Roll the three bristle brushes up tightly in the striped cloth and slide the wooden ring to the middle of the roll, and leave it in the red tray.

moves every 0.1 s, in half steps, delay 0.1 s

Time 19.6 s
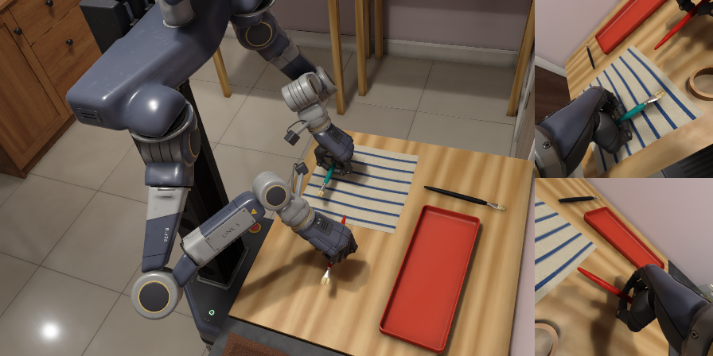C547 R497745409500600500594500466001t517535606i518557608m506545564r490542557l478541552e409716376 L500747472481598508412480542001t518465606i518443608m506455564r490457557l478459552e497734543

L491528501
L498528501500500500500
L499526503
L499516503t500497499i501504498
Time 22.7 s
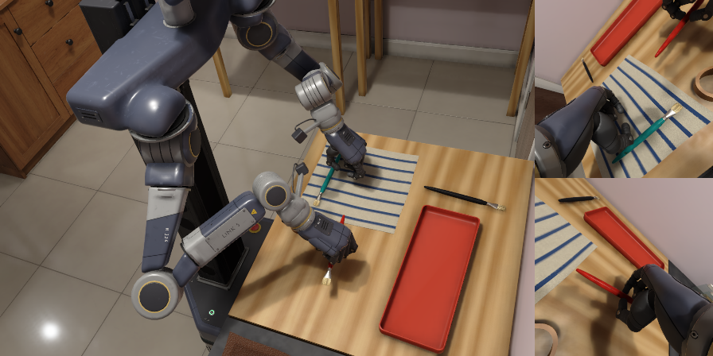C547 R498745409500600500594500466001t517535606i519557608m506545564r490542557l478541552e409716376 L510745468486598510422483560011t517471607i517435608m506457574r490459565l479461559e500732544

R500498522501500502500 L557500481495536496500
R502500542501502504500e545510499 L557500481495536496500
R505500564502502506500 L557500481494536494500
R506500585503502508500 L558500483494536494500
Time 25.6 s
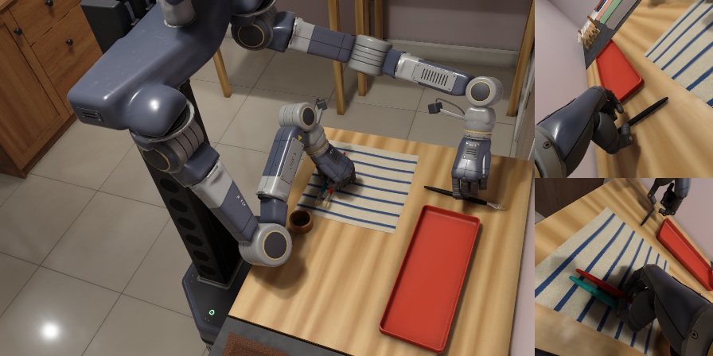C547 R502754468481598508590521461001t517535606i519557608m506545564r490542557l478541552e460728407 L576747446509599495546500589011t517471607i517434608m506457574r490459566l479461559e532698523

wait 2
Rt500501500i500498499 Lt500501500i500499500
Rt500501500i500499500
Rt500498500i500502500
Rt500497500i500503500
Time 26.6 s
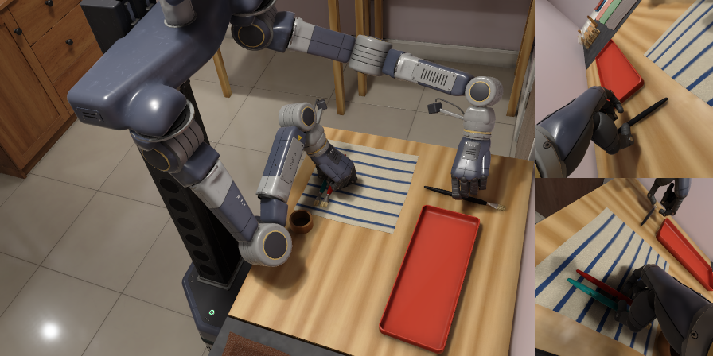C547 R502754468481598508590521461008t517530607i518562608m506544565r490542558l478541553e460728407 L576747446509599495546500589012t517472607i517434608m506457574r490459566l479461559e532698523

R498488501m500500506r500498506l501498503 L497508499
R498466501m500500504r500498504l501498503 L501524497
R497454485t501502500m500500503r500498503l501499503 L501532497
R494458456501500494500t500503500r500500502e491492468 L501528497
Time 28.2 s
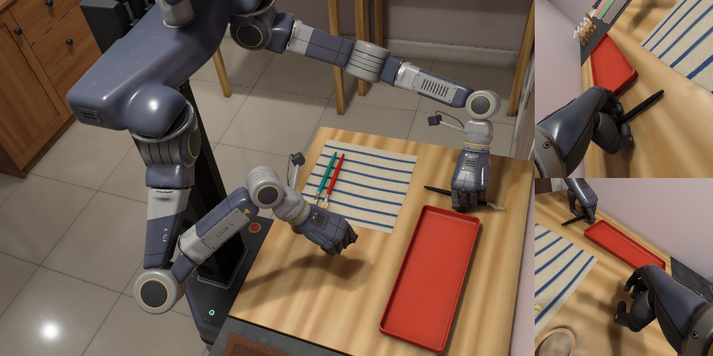C547 R497738411506599516592501460011t517529607i518565608m507543574r490540566l479539560e406722383 L576756445509599495546500589011t517472606i518435607m506457574r490459566l479461559e530700520

hold
R498500501 Li499498502
hold
Lt500495500i500504501
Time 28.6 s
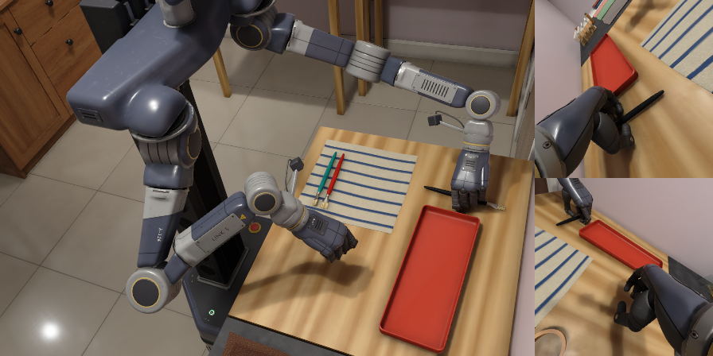C547 R497738409507598516592500460011t517529607i518565608m507543574r490540566l479539560e404722384 L576755445509599495546501589012t518473606i518435607m506457574r490459566l479461559e530700520

hold
Li501505500
Lt500497500i501505501
L499504506
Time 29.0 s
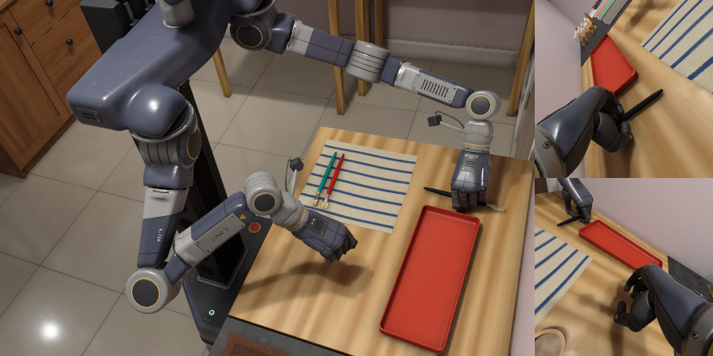C547 R497738409507598516592500460011t517529607i518565608m507543574r490540566l479539560e404722384 L576755445509599495546501589005t518468606i518439607m506457574r490459566l479461559e530700520

Lt500498500i500504501
Lt500502500i499500500
Lt500499499i500502499m500500499r500500499
Lt500498498i500503498m500500497r500500497l500500497
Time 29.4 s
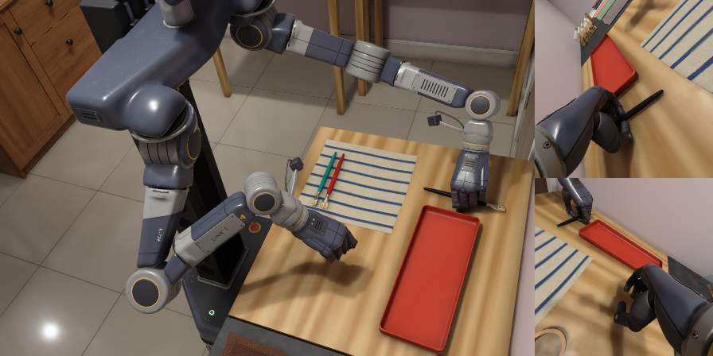C547 R497738409507598516592500460011t517529607i518565608m507543574r490540566l479539560e404722384 L576755445509599495546501589004t518468607i518441607m506457574r490459566l479461559e530700520

Lt500497498l501500497
L499494506t500497499i500504500m500500497r500500497
L499478506m500500497r500500497l501499497e507488507
L498462501m500500497
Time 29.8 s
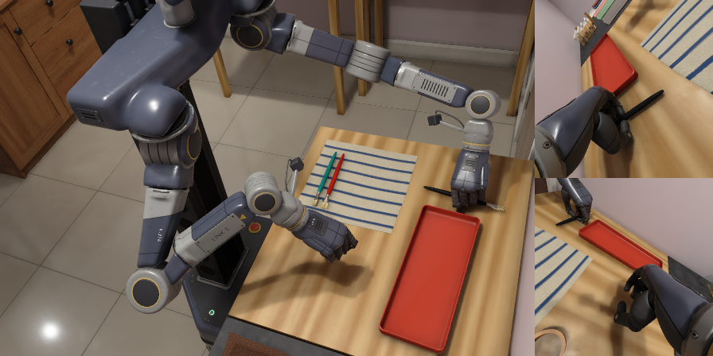C547 R497738409507598516592500460011t517529607i518565608m507543574r490540566l479539560e404722384 L576755445509600495546500589002t518466606i518443608m507456571r490460562l479461556e530701520

R498498501 L496456501500498500500t500496499i501504498m500500497r500500497
L487460506502492499500i501505498m500500497r500499498l500499498
L475472509503486501500
L463484513504476502500t501496498m500499498r499499498
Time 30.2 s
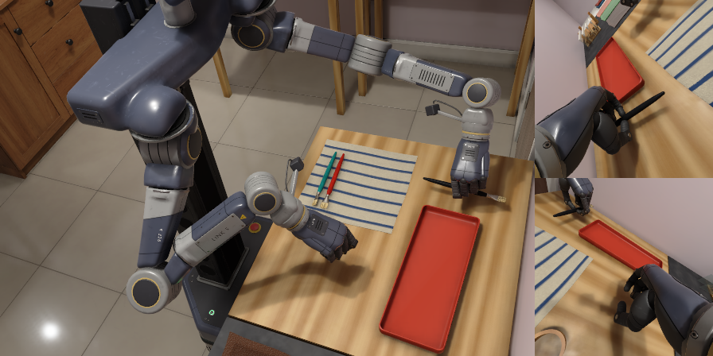C547 R497738409507598516592500460011t517529607i518565608m507543574r490540566l479539560e404722384 L575746446509599496542499591001t517466606i519443608m507456567r490459559l479460553e532699524

L453492517504468502500
L446498517504466502500e481530558
L443500516504464502500e481524551
L443500516504464502500
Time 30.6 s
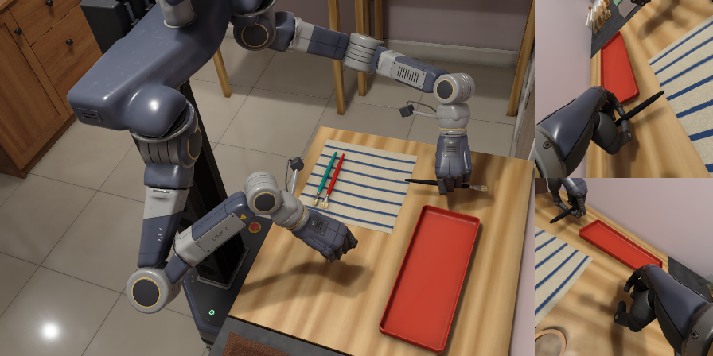C547 R497738409507598516592500460011t517529607i518565608m507543574r490540566l479539560e404722383 L564745449508600502520497598002t518466606i519444608m507455565r490459558l479459552e529705536

L445498518504464502500
L445498518506464501500
L446498517507464503500
L446500517505464504500
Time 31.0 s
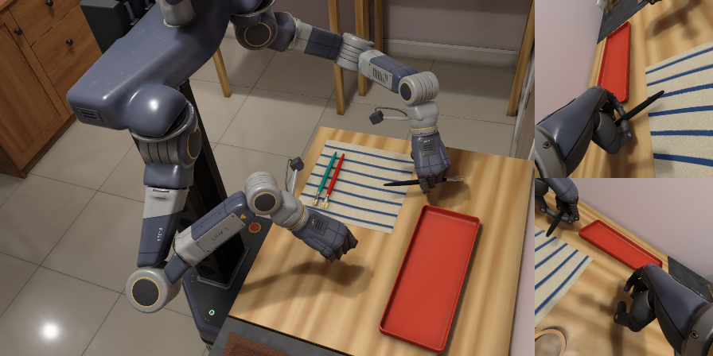C547 R497738409507598516592500460011t517529607i518565608m507543574r490540566l479539560e404722384 L553745453506600507493493600002t518466606i519444608m507455565r490459558l479459552e524710545

L446500517504464502500e484516516
L445500518506464501500
L445498518507464503500
L446498517505464504500
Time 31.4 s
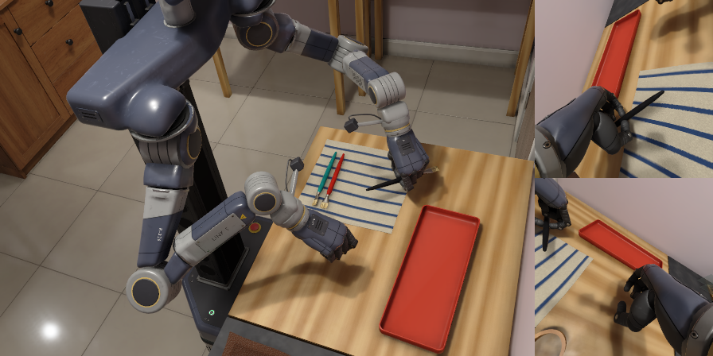C547 R497738409507598516592500460011t517529607i518565608m507543574r490540566l479539560e404722384 L541745457502599512467490594002t518466606i519444608m507455565r490459558l479459552e520714548

L446500517504464502500
L446500517506464501500
L446500517507464503500
L445500518507464503500e494512480
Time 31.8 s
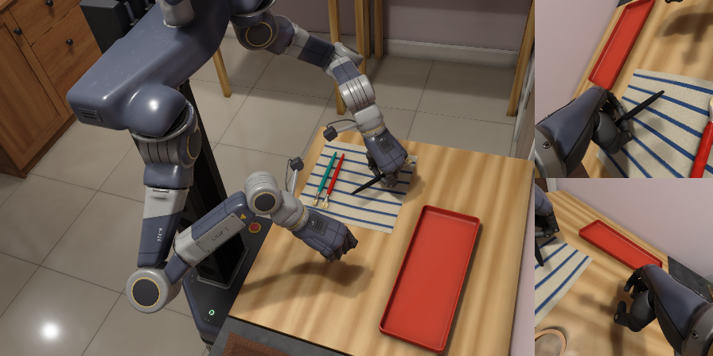C547 R497738409507598516592500460011t517529607i518565608m507543574r490540566l479539560e404722383 L529745460497599515443486581002t518466606i519444608m507455565r490459558l479459552e516719547

L445500518506462501500e493512478
L446498517506464501500e491516472
L447498518505464504500e489518469
L449500517504464502500e491516468
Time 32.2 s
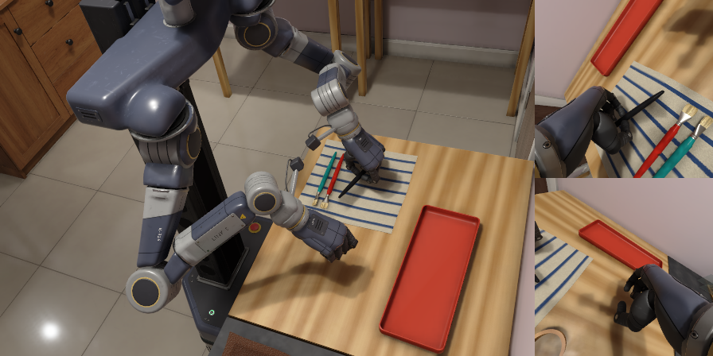C547 R497738409507598516592500460011t517529607i518565608m507543574r490540566l479539560e404722384 L517745464491598517423482562002t518466606i519444608m507455565r490459558l479459552e513723543

L451500516506466501500
L458504516506472501500
L469512511504480502500
L481520508503488501500
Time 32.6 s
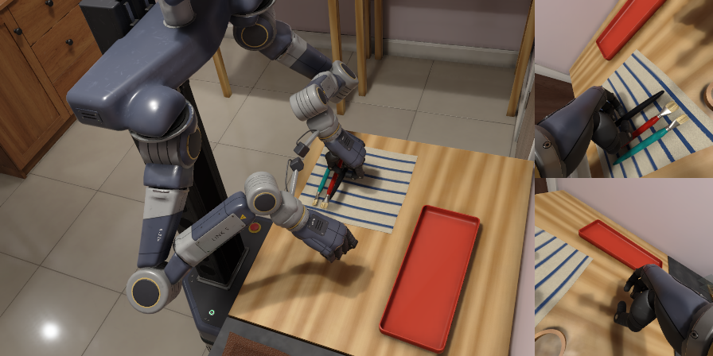C547 R497738409507598516592500460011t517529607i518565608m507543574r490540566l479539560e404722383 L507746467486597517411480541002t518466606i519444608m507455565r490459558l479459552e511726536

L491526504
L497528502500498500500
L498528501t501497499i501505497m500500499r500499500l500499500
L498520501
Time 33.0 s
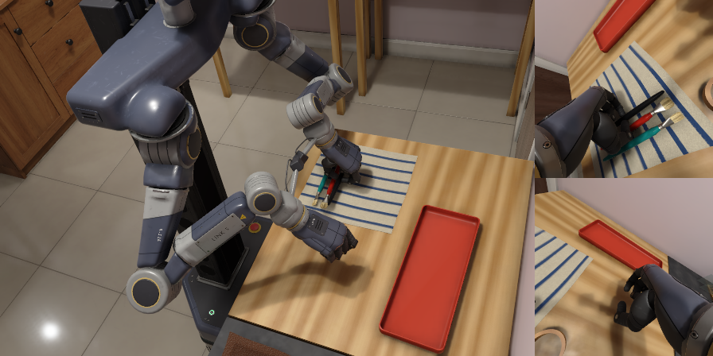C547 R497738409507598516592500460011t517529607i518565608m507543574r490540566l479539560e404722383 L506752468485597518410479537002t518466606i519444608m507455565r490459558l479459552e507729537

L498510501
hold
hold
Lt500498500i500502499
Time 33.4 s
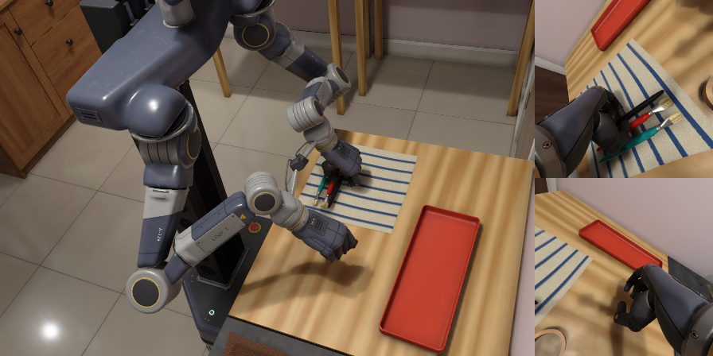C547 R497738409507598516592500460011t517529607i518565608m507543574r490540566l479539560e404722383 L506754468485597518410479537002t518466606i519444608m507455564r490458558l478458552e506730539

Lt500500501i500501500
Lt500502500i500499500
Lt500503500i500497500
Lt500504500i500496499
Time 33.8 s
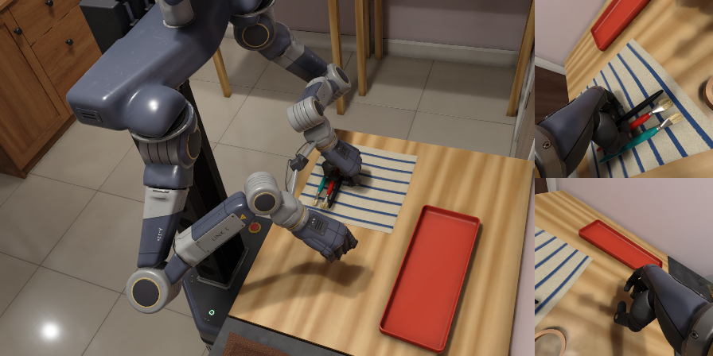C547 R497738409507598516592500460011t517529607i518565608m507543574r490540566l479539560e404722383 L506754468485597518410479537003t518467606i518442608m507455564r490458558l478458552e506730539

Lt500507502i499493499m500501502r500500502l500501501
Lm500501505l500502503
Lt499505501m500500506r500503504l500501502
L499490503t500503500m500500506r500502504l501502503
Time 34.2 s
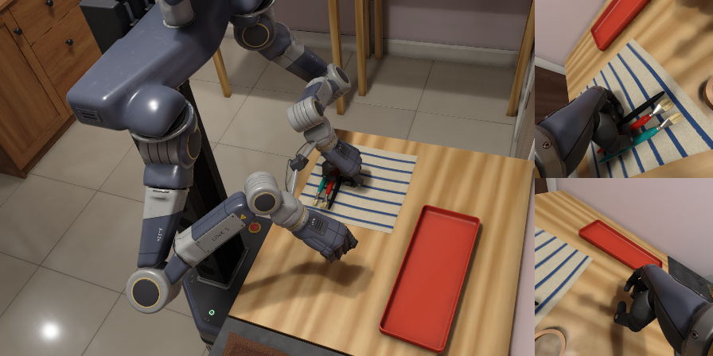C547 R497738409507598516592500460011t517529607i518565608m507543574r490540566l479539560e404722383 L506754468485597518410479537012t518473607i518436607m507456568r490458560l478460554e506730539

L499468503t500502500m500500505r500502504l501502503
L500452500t500498500r500500502e546464479
L498450501t500496500r500500502l500500502e582430482
L499464503e573432487
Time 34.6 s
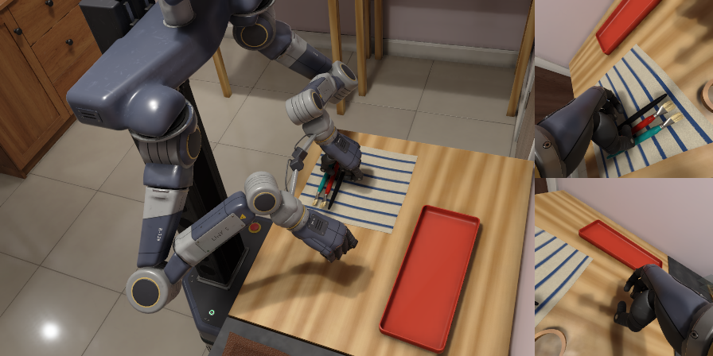C547 R497738409507598516592500460011t517529607i518565608m507543574r490540566l479539560e404722383 L506746468485597518410479538014t517474607i518435607m507456574r490460564l479462558e510726536

L499484503r500500502e534466494
Lr500499501l500499501e506492498
hold
hold
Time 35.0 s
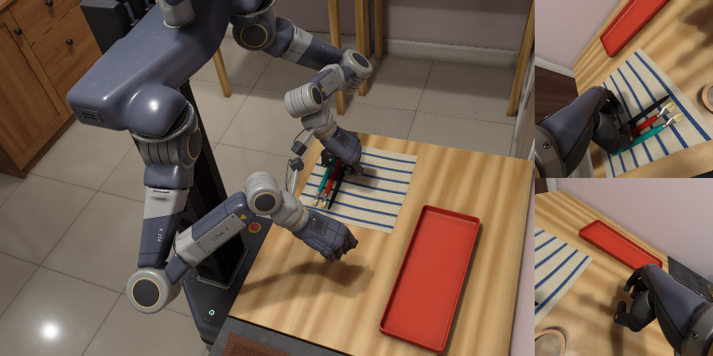C547 R497738409507598516592500460011t517529607i518565608m507543574r490540566l479539560e404722383 L506743468485597518410479538011t517471607i518435607m507456574r490460566l478461559e520718534

hold
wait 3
Lt500501501i499499503
Lt501507509i498491511
Lt501520517i497476517
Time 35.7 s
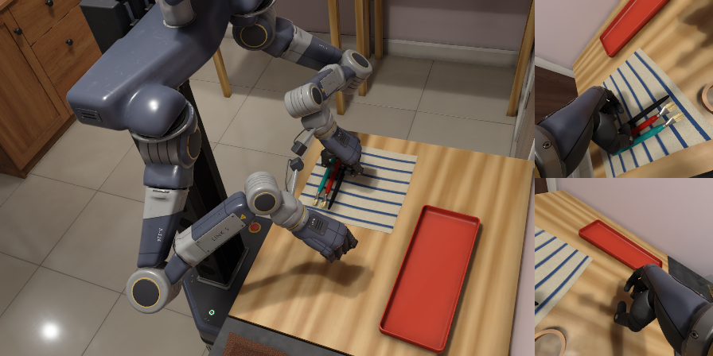C547 R497738409507598516592500460011t517529607i518565608m507543574r490540566l479539560e404722383 L506743468485597518410479538012t517472607i517434610m507456574r490459566l478461559e520718534

Lt500532515i499468513
Lt498531507i500475505
Li501485498
Lt498509498
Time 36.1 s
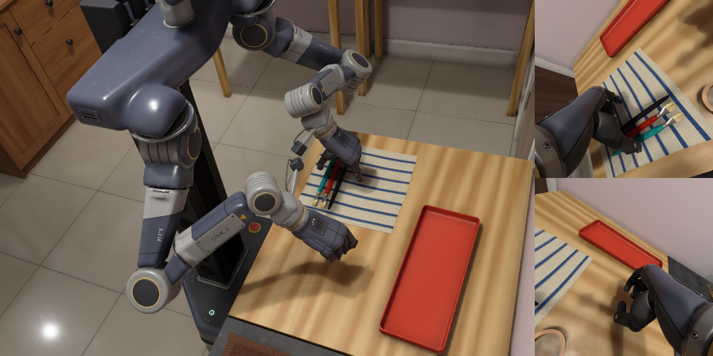C547 R497738409507598516592500460011t517529607i518565608m507543574r490540566l479539560e404722383 L506743468485597518410479538064t517507625i515399625m507456574r490459566l478461559e520718534

hold
hold
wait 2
Rt500499502i499502503
Rt501491510i498512512
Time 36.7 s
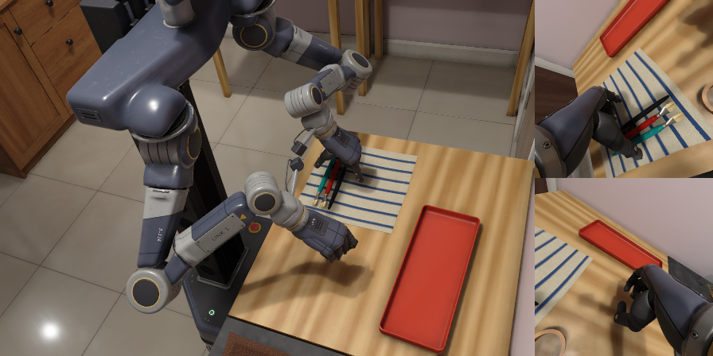C547 R497738409507598516592500460011t517529607i518565608m507543574r490540566l479539560e404722383 L506743468485597518410479538071t515512623i515397625m507456574r490459566l478461559e520718534

Rt502476517i497527517
Rt501469514i499534511
Rt499472506i500522503
Rt497483500i501512498
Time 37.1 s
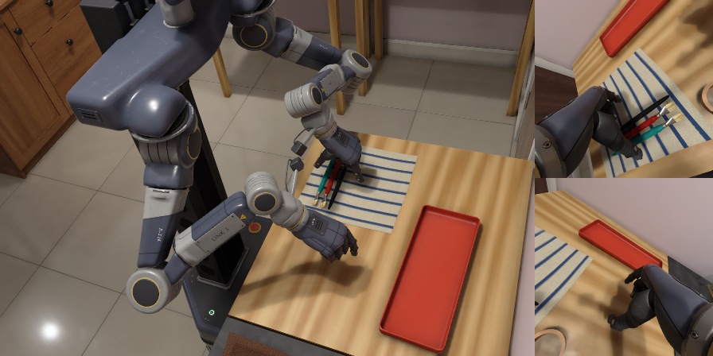C547 R497738409507598516592500460056t519501625i515599625m506543574r490540566l479539560e404722383 L506743468485597518410479538071t515512623i515397624m507456574r490459566l478461559e520718534

Rt497491498
hold
hold
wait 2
B493504500
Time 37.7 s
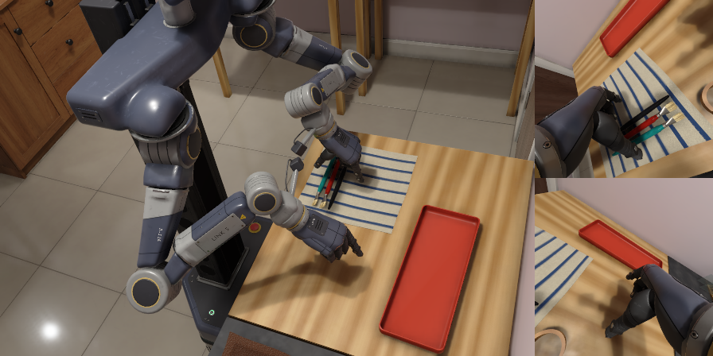C547 R497738409507598516592500460072t515488623i515606624m506543574r490540566l479539560e404722383 L506743468485597518410479538071t515512623i515396624m507456574r490459566l478461559e520718534

B481511500
L496498505 B468518500
B458524501
B452527501
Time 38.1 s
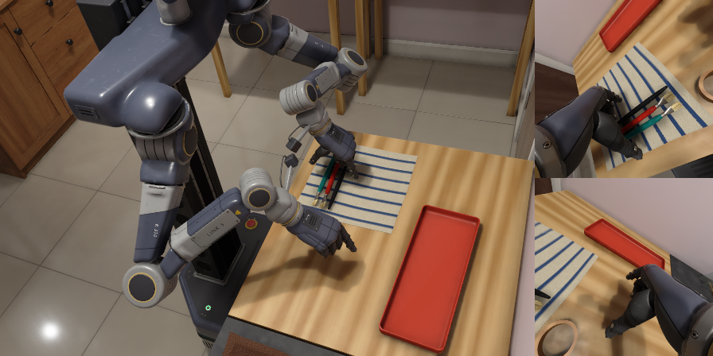C547 R492739415506598516592501460072t515488623i515606624m506543574r490540566l479539560e399722390 L501744474485597518410479538071t515512623i515396624m507456574r490459566l478461559e515718541

B452527501
B458523500
B469518500
B482511500
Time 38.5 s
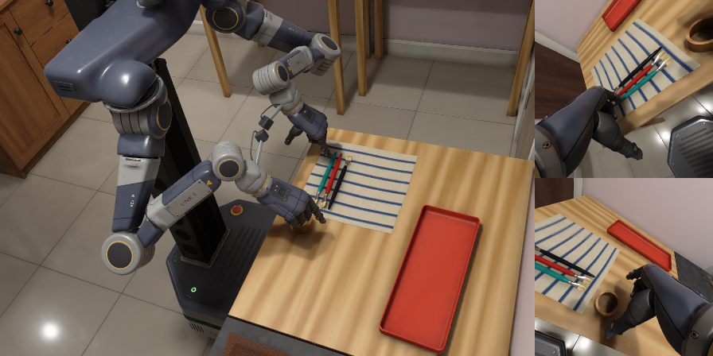C547 R477738435507599516592500460072t515488623i515606624m506543574r490540566l479539560e385722408 L486743494485597517410480537071t515512623i515396624m507456574r490459566l478461559e500718559

hold
hold
hold
hold
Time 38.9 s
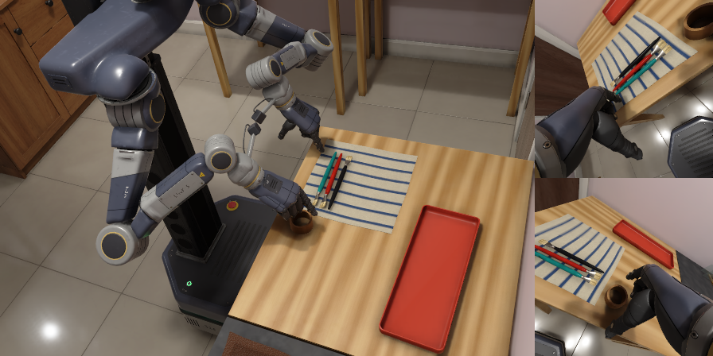C547 R475738439507599516592500460072t515488623i515606624m506543574r490540566l479539560e382722413 L483743498485597517410479537071t515512623i515396624m507456574r490459566l478461559e497718564

hold
hold
hold
hold
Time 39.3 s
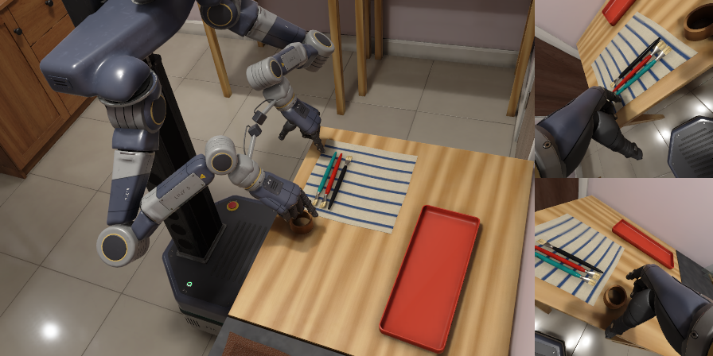C547 R475738439507598516592500460072t515488623i515606624m506543574r490540566l479539560e382722413 L483743497485597518410479537071t515512623i515396624m507456574r490459566l478461559e497718564

hold
hold
hold
hold
R499498506496490498500t500507502i500493502 L501498502499510496500t500487501i500507501e516482509
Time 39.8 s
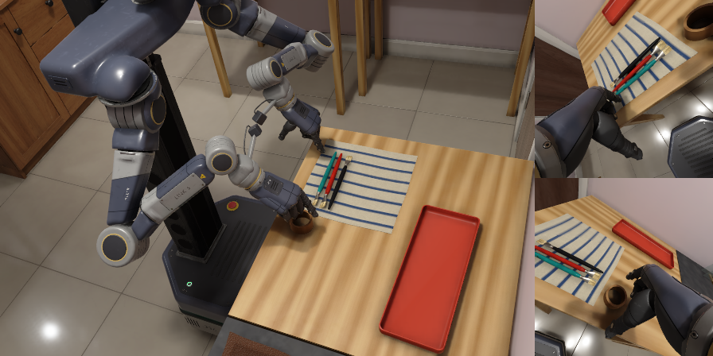C547 R475738439507598516592500460072t515488623i515606624m506543574r490540566l479539560e382722413 L483743497485597518410479537071t515512623i515396624m507456574r490459566l478461559e497718564

R499498510491480497500t500512502i500489502 L505496504498522494500t500483501i500512501e528462520
R501498516484470494500t500511501i500489501 L509494506498534489500t500485501i500511500
R502498521482462491500t500511500i500488500 L513492508498542487500t500487500i500507499
R502498521480456492500t500509499i500489499 L513492508497546485500t500486500i500509499e514464553
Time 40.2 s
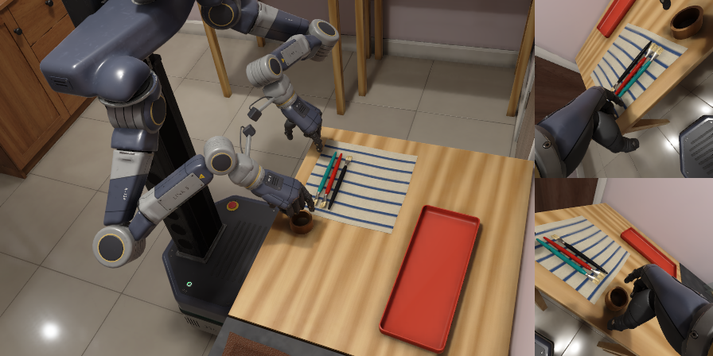C547 R475738441508599509597494477054t516500625i515593626m506543574r490540566l479539560e381720411 L485743498495598519417485554047t516495624i515409626m507456574r490459566l478461559e501712568

R501498523480454492500t500510500i500489500 L514492507496548483500t500487500i500512500e511458560
R503498522479454490500t500511500i500488500 L516492509496550483500t500489500i500512500e498468566
R502498521479454490500t500511500i500488500 L514494510497550485500t500491500i500512500e491476569
R500498522479454490500t500510500i500488500 L514492510497548485500t500503500i500502500e491468569
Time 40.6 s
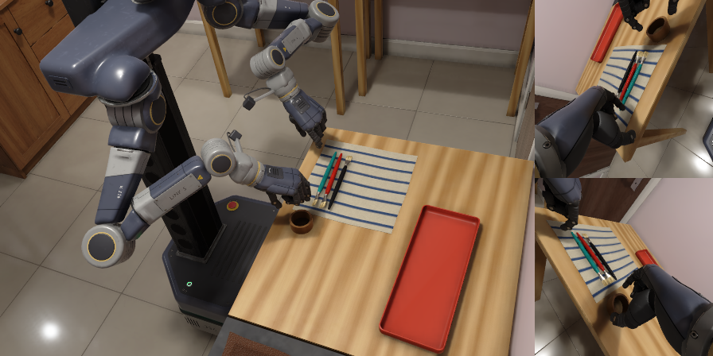C547 R476738444514599496598487513033t515513625i515578625m506543574r490540566l479539560e378714406 L489741499513598515442495581025t516480624i515423625m507456574r490459566l478461559e503704580

R500498522479456490500t500509500i500495500 L516492509497548485500t500497499i500505499m500500499r500500499l501500499e489456570
R502500521479456490500t500504500 L516494509496550483500t500499500i500504500m500500501r500501500l501500500e486446572
R501500519479454490500t500502499i500494499m500500499r500500499l500500499 L514494510496550483500t500496500
R499500520478454493500t500502500i500498500m499500500r499500500l501500500 L514492510497548485500t500497500i500503500r500500501l500500501
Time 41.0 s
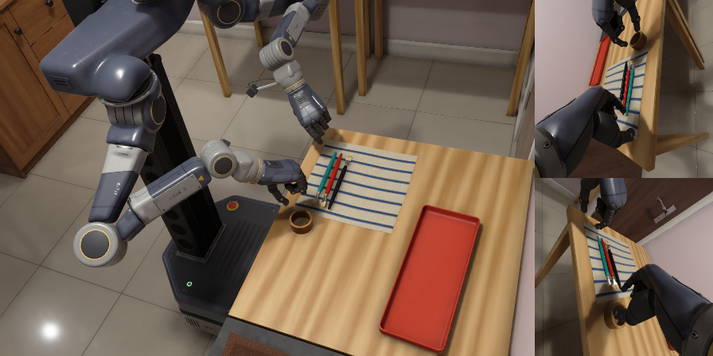C547 R477738448524596487587485547020t515522625i515570625m507543574r490540566l479539560e378705400 L494740501529595506475502597020t516477624i515429625m507456574r490460566l479461559e501695595

R501498519478454493500t500503500i500498500r500500499 L516492509497548485500t500496499i500504499m500500499r500499500
R501498519479454490500t500507499i500495499m500500498r500500498l500500498 L516494509497550485500t500499500i500502500m499500500
R501502519479456490500t500501500i500499500m500500501r501500500l500500501 L516496509497550485500t500498500i500502500m500500499r500500499
R501516519483460492500t499500500i499502500r500500501l500500501 L513510506496544486500t500495499i501505499m500500497r500500497l500500497
